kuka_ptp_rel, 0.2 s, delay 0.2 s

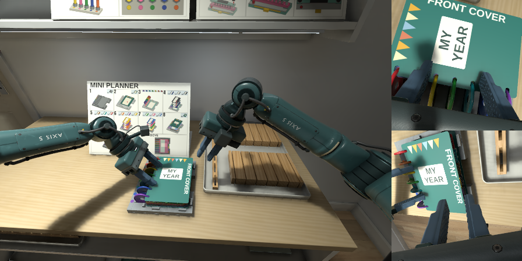R joints 67 34 -55 102 -96 91 70, 470 -75 155, 6 42 -91, -14 -90 -42, 23. L joints 89 38 -105 86 -55 55 -67, 496 83 64, -9 -59 -81, -99 16 -1, 64. Torso joints 345. Base. Head -6 35. Camera 116 -9 490, 81 -9 -57, -11 -99 0

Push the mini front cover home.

R: PTP_REL {A1 -0.01, A2 -0.04, A3 -0.02, A4 -0.20, A5 0.01, A6 -0.02, A7 -0.14}
L: PTP_REL {A1 -0.77, A2 -0.45, A3 -0.07, A4 -0.52, A5 -0.21, A6 -0.47, A7 -0.31}
